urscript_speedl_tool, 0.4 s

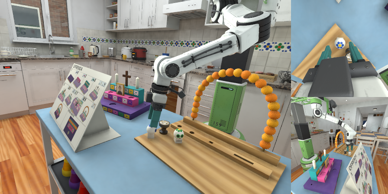R 46 287 592, -14 99 -1, -9 0 100, 60. Base. Camera 375, 2 30 95, 100 -6 0

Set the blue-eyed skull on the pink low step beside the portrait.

speedl(in_tool([0.004, 0.002, 0.009, 0.00, 0.00, 0.00]), a=5)
rq_move(92)
set_base([0.000, 0.000, 0.000])
